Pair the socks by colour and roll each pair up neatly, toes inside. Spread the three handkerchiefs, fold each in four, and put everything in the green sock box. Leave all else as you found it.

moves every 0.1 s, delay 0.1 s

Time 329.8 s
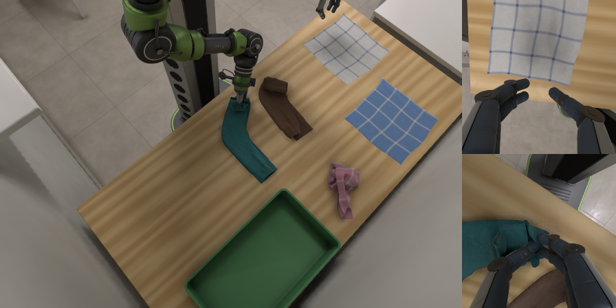C571 R513738393501600508520492598000t500492645i512505647m488504647e453633371 L596712472519598491428508431030t500524645i512477646m488477646e516635476

R499489499514500497500
R498490498515500497500
R498491496516501496500
R498492495517501496500
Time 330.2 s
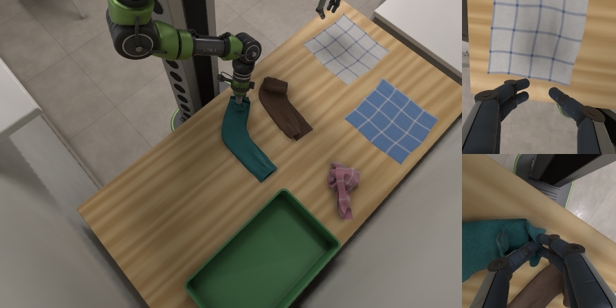C571 R513734392504597523520477595000t500492645i512505647m488504647e446631372 L596712472519598491428508431030t500524645i512477646m488477646e516635476

R498492493518500496500
R497494492517500496500
R497495491516500496500
R497498491513500497500
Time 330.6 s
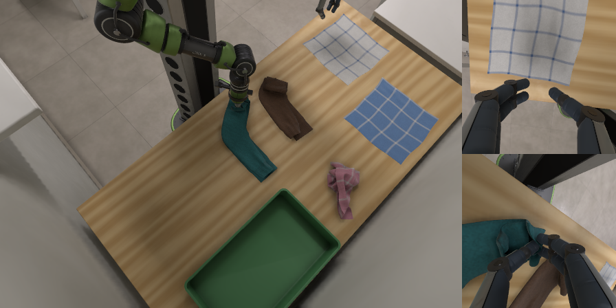C571 R512732390509589544519455587000t500492645i512505647m488504647e437628386 L596712472519598491428508431030t500524645i512477646m488477646e516635476

R498499490510500497500
R498500490508500498500
R497501489507500498500
R497501489506500499500
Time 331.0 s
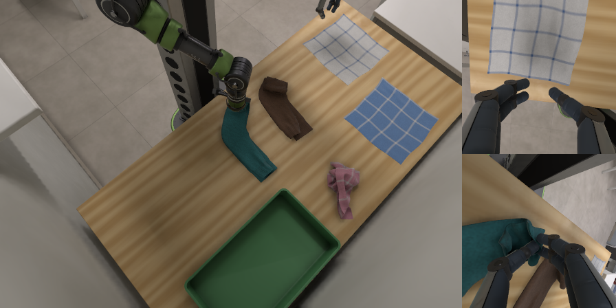C571 R511731388511584553517445582000t500492645i512505647m488504647e439628394 L596712472519598491428508431030t500524645i512477646m488477646e516635476

R496501489506500499500
R497500490
R497500492503500499500
R499500495
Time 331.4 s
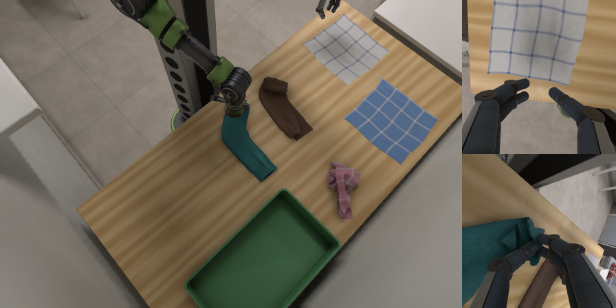C571 R510732384512580559517440578000t500492645i512505647m488504647e444629401 L596712472519598491428508431030t500524645i512477646m488477646e516635476

R499500497501500500500
hold
R499500500
hold
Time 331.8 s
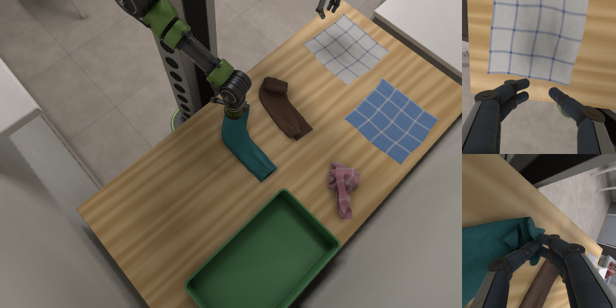C571 R510732383513579560517439578000t500492645i512505647m488504647e445629402 L596712472519598491428508431030t500524645i512477646m488477646e516635476

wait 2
R500502498
R499503496499499500500
R499505494
R499504494498499500500
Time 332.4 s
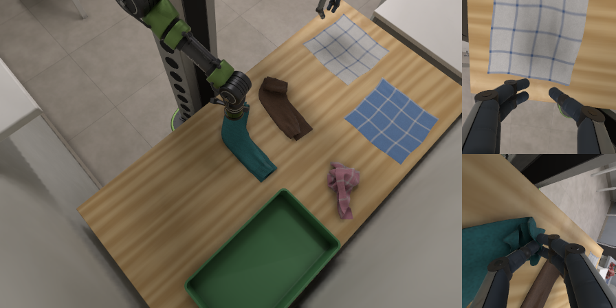C571 R510732382512580559516439578000t500492645i512505647m488504647e446630402 L596712472519598491428508431030t500524645i512477646m488477646e516635476

R499503496
R499502498499500500500
hold
R500500500
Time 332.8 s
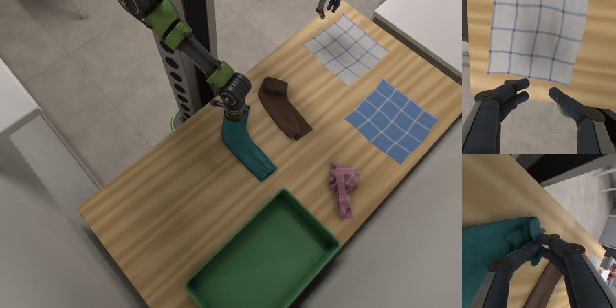C571 R510733381512580558516441579000t500492645i512505647m488504647e447630402 L596712472519598491428508431030t500524645i512477646m488477646e516635476

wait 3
R499500500497500501500
R499500500495500501500t500518490i500487492m500488493
R499500500491500502500t500501497i500503497m500504498
R499500499488500502500t500487500i500515499m500516500
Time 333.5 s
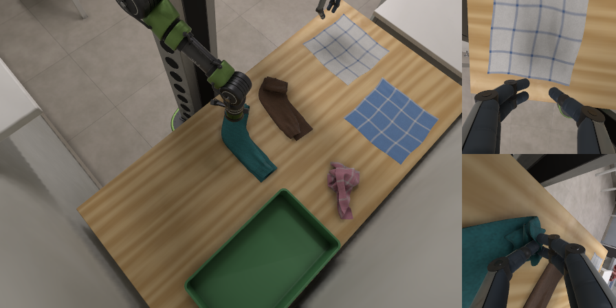C571 R510734381511583555517444581000t500492645i512506647m488504646e445629401 L596712472519598491428508431030t500524645i512477646m488477646e516635476

R499499498485500503500t500483501i500516500m500518500
R499499497484500503500t500485502i500515501m500516501
R499500497483500503500t500493501i500507501m500507501
R499500496483500503500t500499500i500502500
